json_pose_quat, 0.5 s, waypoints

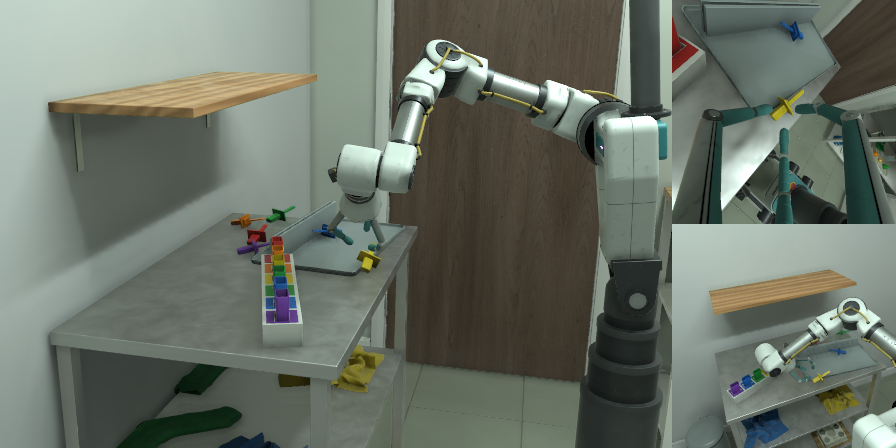R 561 -27 92, 9 -72 -68, -94 -29 18, 40, tips 0 -27 200, 23 13 199, -22 13 199. Base. Camera 292 1532 567, 20 -94 -27, -98 -21 1
{"arm": {"position": [0.561, -0.027, 0.092], "rotation": [0.299, 0.759, -0.515, 0.262], "gripper": 0.040, "thumb": [0.000, -0.027, 0.200], "index": [0.023, 0.013, 0.199], "middle": [-0.022, 0.013, 0.199]}, "base": [0.000, 0.000, 0.000]}

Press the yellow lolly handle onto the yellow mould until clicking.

{"arm": {"position": [0.552, -0.054, 0.064], "rotation": [0.334, 0.689, -0.568, 0.302], "gripper": 0.036, "thumb": [0.000, -0.025, 0.200], "index": [0.022, 0.012, 0.200], "middle": [-0.021, 0.012, 0.200]}}
